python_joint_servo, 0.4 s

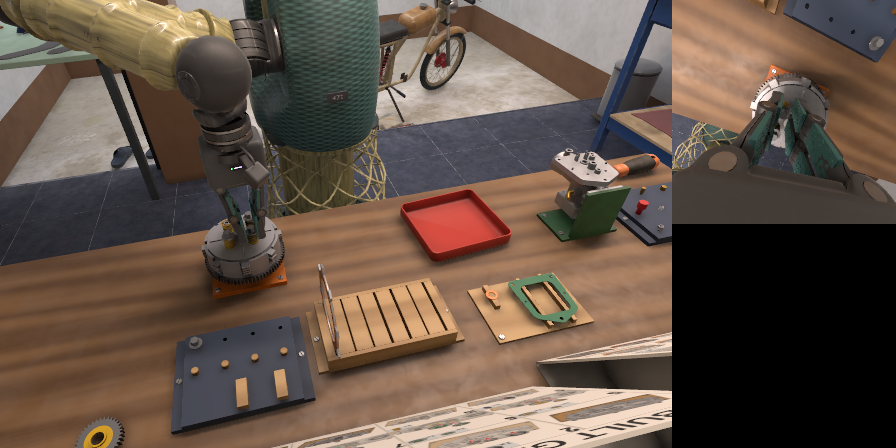R joints 133 48 52 99 -63 -83 -142, 745 -308 111, -1 0 -100, 3 -100 0, 15. Torso joints 456. Base. Camera 1266 -307 529, -73 19 -65, 29 96 -4
arm.servo_j([2.313, 0.836, 0.908, 1.722, -1.107, -1.450, -2.483])
arm.gripper.move(0.015)
torso.move(0.456)
base.move(0.000, 0.000, 0.000)

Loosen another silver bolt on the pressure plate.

arm.servo_j([2.364, 0.813, 0.847, 1.715, -1.063, -1.425, -1.961])
